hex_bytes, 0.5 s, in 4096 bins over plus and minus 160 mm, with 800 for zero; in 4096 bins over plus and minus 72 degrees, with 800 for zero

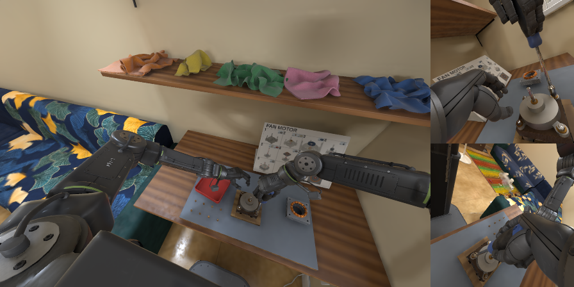R 181 509 226, 6 100 -3, -100 5 -5, 21, tips 12 21 104, 20 54 105, 6 56 105, -8 36 47, -18 35 43. L 128 602 325, 48 86 -17, -86 43 -26, 26, tips 12 -20 104, 20 -59 106, 5 -58 105, -8 -34 55, -18 -33 50. Base. Camera 753, 0 71 70, 100 0 0

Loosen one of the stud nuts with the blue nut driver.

7FD8097B08027F778BEB08137FF8028008008008008008008008008008008008007F78057FE800800800ADB800800800800800800800800800800800800800800800800800800
